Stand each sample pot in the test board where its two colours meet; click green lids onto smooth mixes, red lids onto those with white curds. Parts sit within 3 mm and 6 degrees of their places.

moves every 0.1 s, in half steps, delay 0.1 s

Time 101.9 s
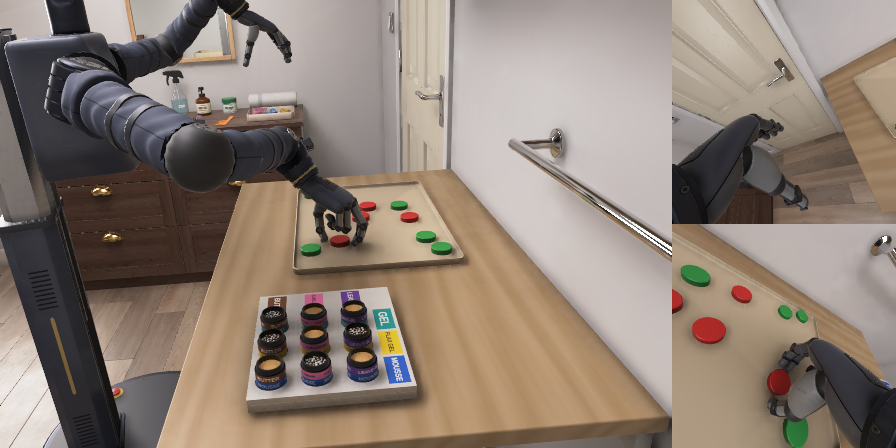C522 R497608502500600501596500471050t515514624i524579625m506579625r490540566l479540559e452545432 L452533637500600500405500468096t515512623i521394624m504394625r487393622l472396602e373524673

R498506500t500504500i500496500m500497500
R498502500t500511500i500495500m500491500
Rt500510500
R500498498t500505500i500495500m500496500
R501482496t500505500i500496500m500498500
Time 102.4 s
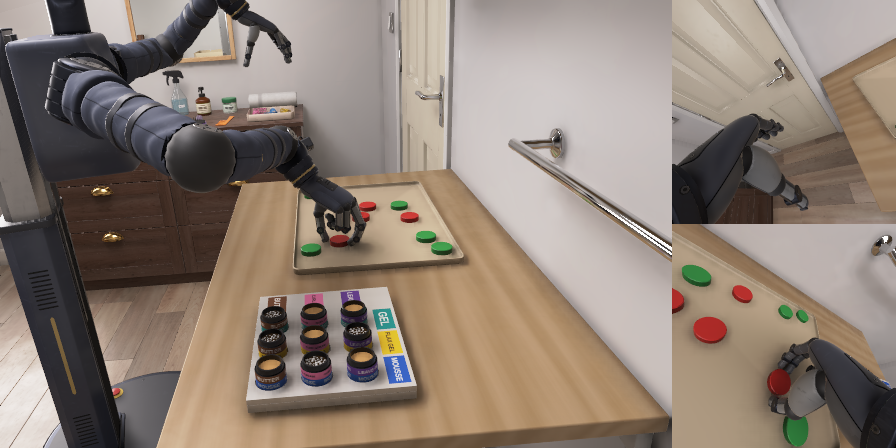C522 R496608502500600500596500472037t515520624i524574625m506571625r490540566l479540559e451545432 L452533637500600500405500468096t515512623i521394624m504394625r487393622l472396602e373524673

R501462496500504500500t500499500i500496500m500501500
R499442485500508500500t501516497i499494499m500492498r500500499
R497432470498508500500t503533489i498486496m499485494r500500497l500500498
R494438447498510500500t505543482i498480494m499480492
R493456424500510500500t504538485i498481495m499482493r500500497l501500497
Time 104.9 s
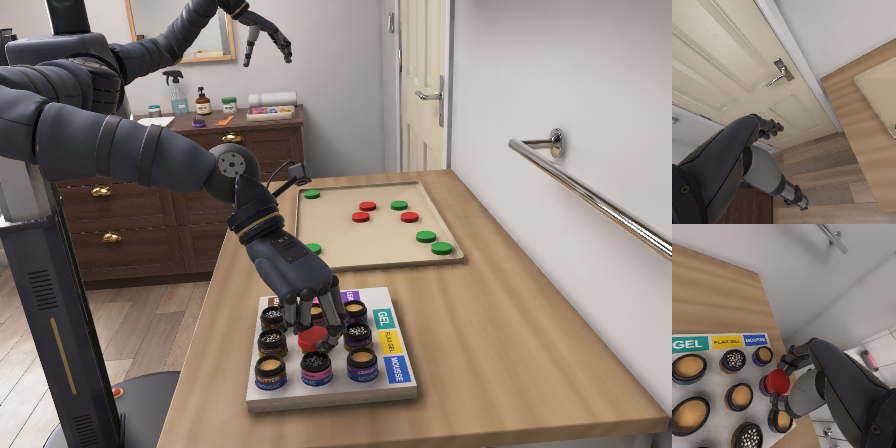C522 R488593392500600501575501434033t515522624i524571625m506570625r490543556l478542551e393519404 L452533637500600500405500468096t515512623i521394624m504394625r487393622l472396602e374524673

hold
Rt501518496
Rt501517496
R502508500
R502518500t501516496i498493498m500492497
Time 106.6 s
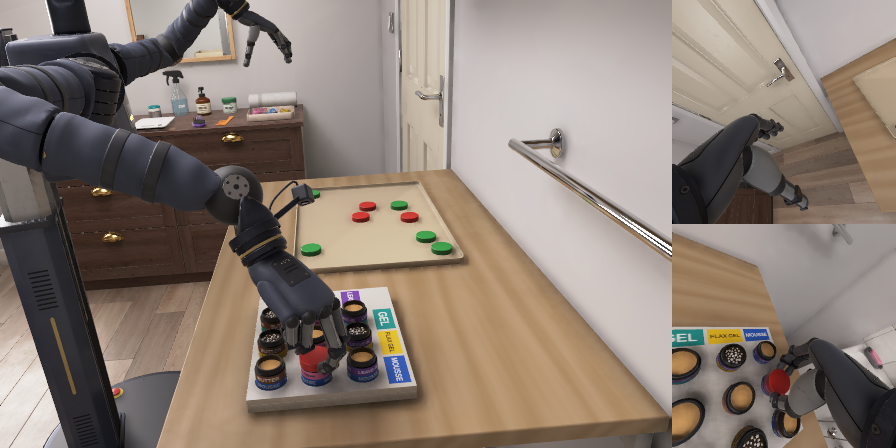C522 R489598392500600500575500434033t515522624i524571625m506570625r490543556l478542551e395519404 L452533637500600500405500468096t515512623i521394624m504394625r487393622l472396602e374524673

Rt500499500i500501500m500501500
Rt500498500i500502500m500502500
Rt500497500i500503500m500503500
Rt500497500i500504500m500504500
Rt500494500i500506500m500507500r500498504l501498502
Rt500496500r500499503l500499503
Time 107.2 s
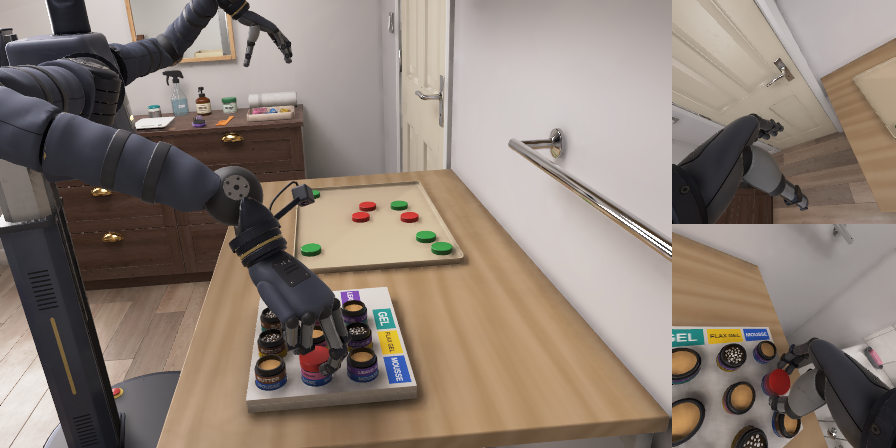C522 R489599392500600500575500434042t515518625i524575625m506574625r490543556l478542551e395519404 L452533637500600500405500468096t515512623i521394624m504394625r487393622l472396602e374524673

Ri499503500r500498507l501498506
hold
Rr500500504l500500502
Rr500500502l500500502
R500498500r500500502
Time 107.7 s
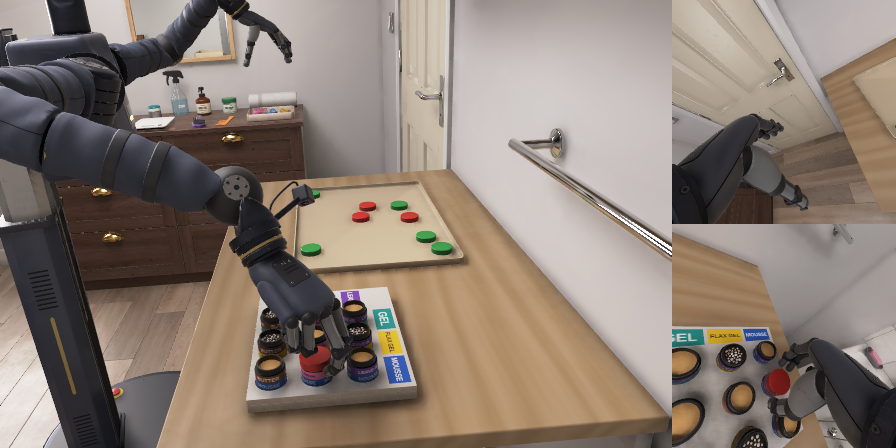C522 R489599392500600500575500434050t515514625i523579625m506579625r490541564l478540557e395519404 L452533637500600500405500468096t515512623i521394624m504394625r487393622l472396602e374524673

R500494500
R500490500r500500501l501500501
R500484500
R501480496498500500500
R511482488497500497500
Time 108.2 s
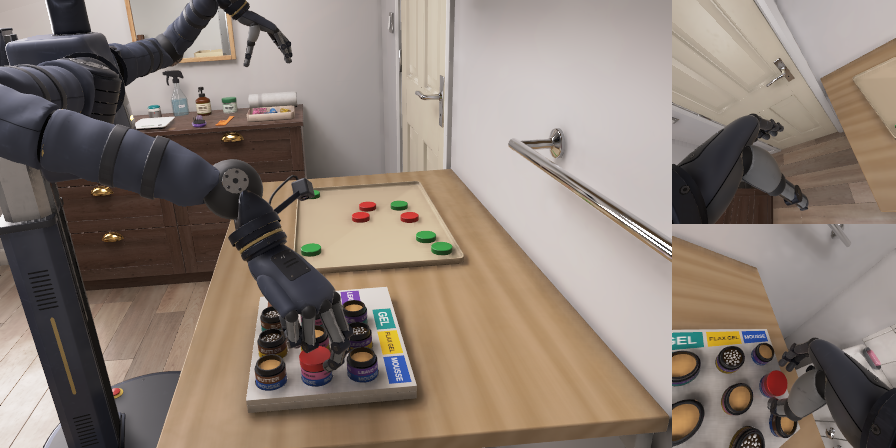C522 R489595391501600499575499433050t515514625i523579625m506579625r490540566l479539559e394519404 L452533637500600500405500468096t515512623i521394624m504394625r487393622l472396602e374524673

R523486483496500493500
R527494480494500492500
R523500481494500492500
R513506489495500495500
R505508495
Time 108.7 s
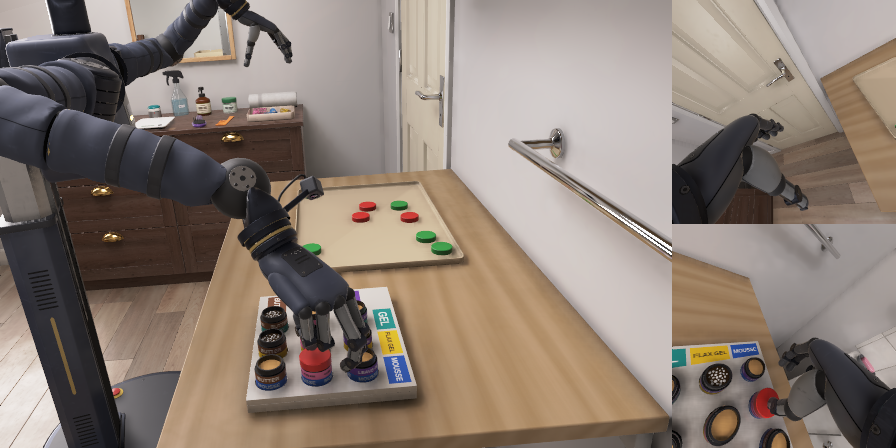C522 R495594387506600495575492434050t515514625i523579625m506579625r490541566l479539559e397520404 L452533637500600500405500468096t515512623i521394624m504394625r487393622l472396602e374524673

R500508498
R500510500
R500514500
R500522500
R500532500
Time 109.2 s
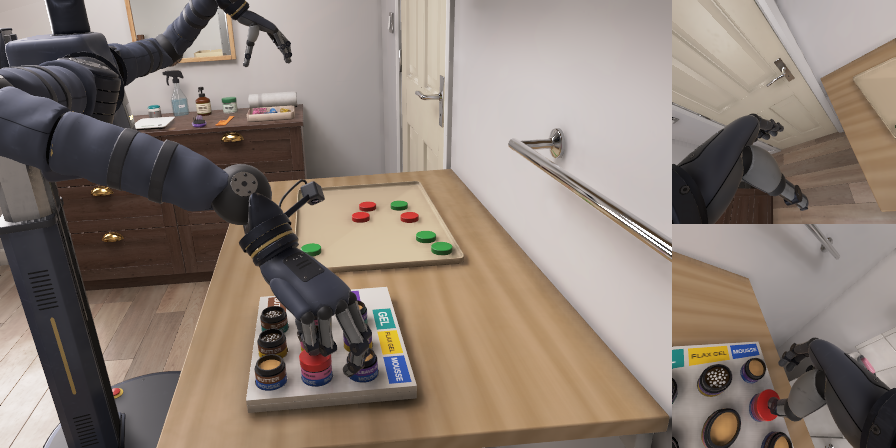C522 R495595387507600495574492434049t514515624i523579625m506579625r490541566l479539559e398520404 L451533638500600500405500468096t515512623i521394624m504394625r487393622l472396602e373524673

R500538498
R500540498
Rt502497501
hold
Rt503495501
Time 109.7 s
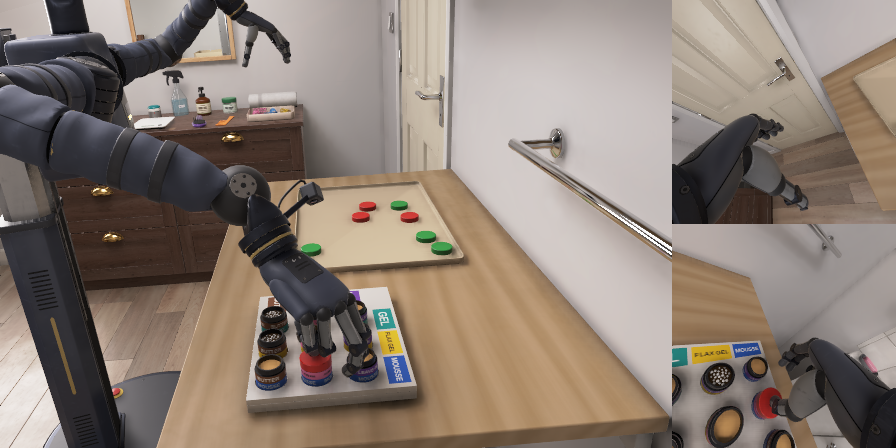C522 R494596387506600496575493434047t513517623i523579625m506579625r490541566l479539559e399520404 L451533638500600500405500468096t515512623i521394624m504394625r487393622l472396602e373524673

R501534494
R501518494t504494502e494510499
R503502497
R508490508496498499500t503493501
R512482527498496500500
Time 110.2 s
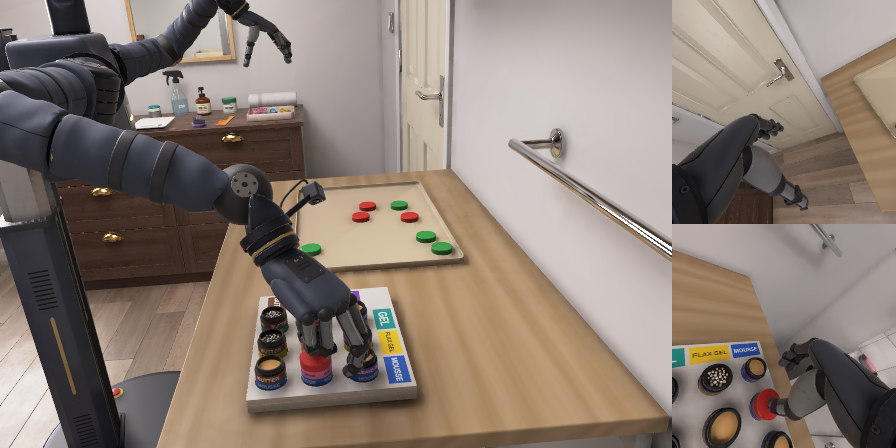C522 R495595387505600496575493434052t517512625i523579625m506579625r490541566l479539559e398521404 L452533636500600500405500468096t515512623i521394624m504394625r487393622l472396602e374525673

R521480558498494500500t500499500
R531484585500492500500t498503500
R541494598500492500500
R544500601500492502500
R544502603501492502500
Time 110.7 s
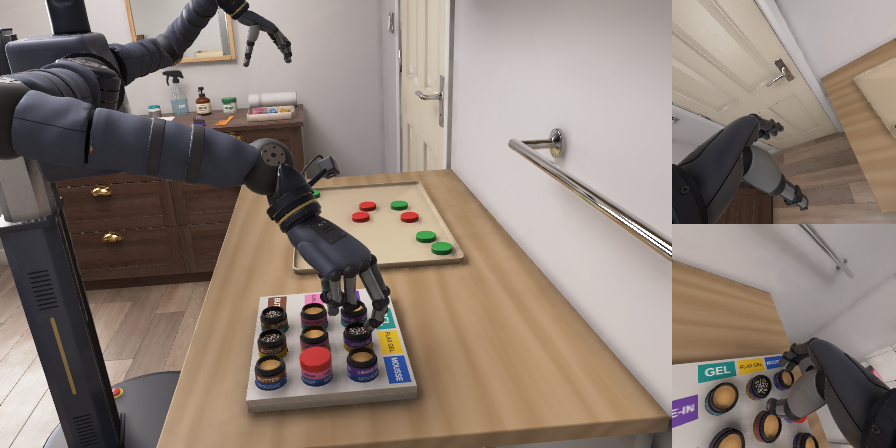C522 R504592409505600496579493439051t516513625i523579625m506579625r490541566l479539559e407523405 L452533637500600500405500468096t515512623i521394624m504394625r487393622l472396602e374524673

R541500604502492500500
R541498606502492500500
R541500604501494502500
R543500605501494502500
R543500605501492502500
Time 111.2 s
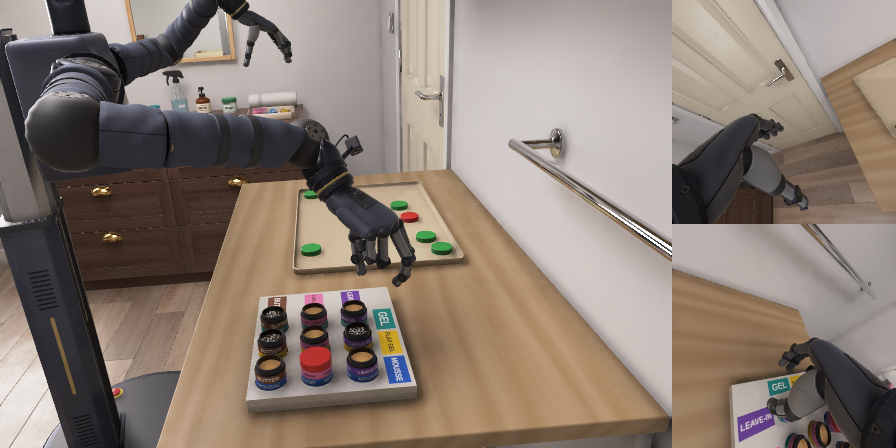C522 R515592438504600497583495445051t515513625i523579625m506579625r490541566l479539559e425530410 L452533637500600500405500468096t515512623i521394624m504394625r487393622l472396602e374524673

R541500604500492500500
R541500604500492500500e574518544
R543500605501492502500
R543500605501492502500
R541502604500492500500
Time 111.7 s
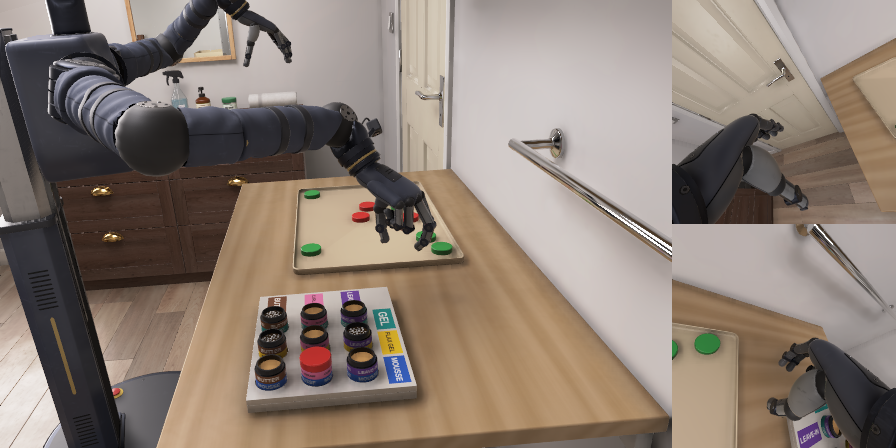C522 R526592467502600498587497451051t516513625i523579625m506579625r490541566l479539559e445535424 L452533637500600500405500468096t515512623i521394624m504394625r487393622l472396602e374524673

R541500604500492500500
R541500604502492500500
R540504602502492500500
R537516595502492500500
R532526582501494502500
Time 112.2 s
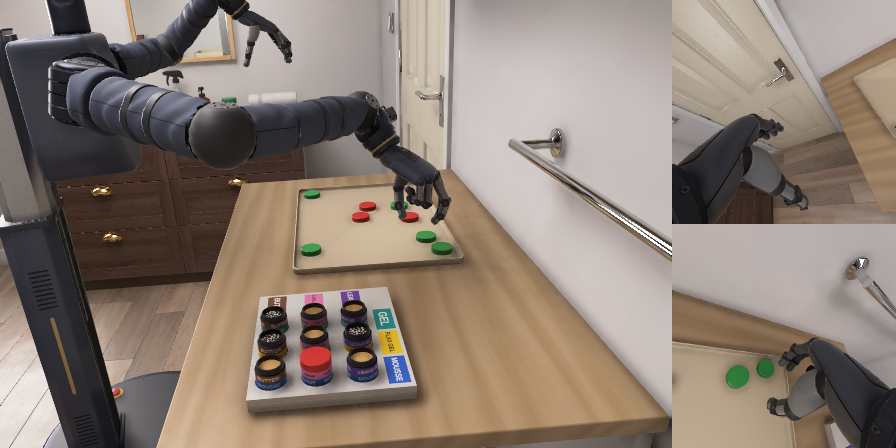C522 R538594497501600500591499458051t516513625i523579625m506579625r490541566l479539559e461540443 L452533637500600500405500468096t515512623i521394624m504394625r487393622l472396602e374524673

R523534553500494502500
R511536525500492500500
R503524507
hold
hold
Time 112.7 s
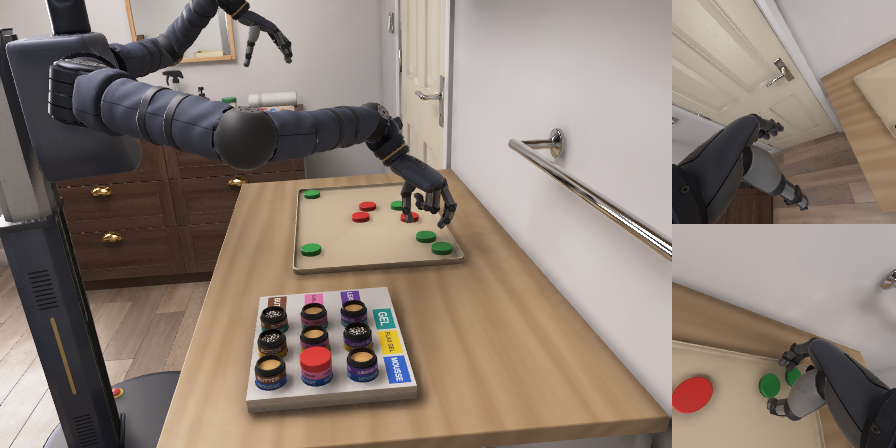C522 R541600502500600500592500462051t516513625i523579625m506579625r490541566l479539559e464543450 L452533637500600500405500468096t515512623i521394624m504394625r487393622l472396602e374524673

hold
R500514502
R500530500
R500534500502500500500
R500528500
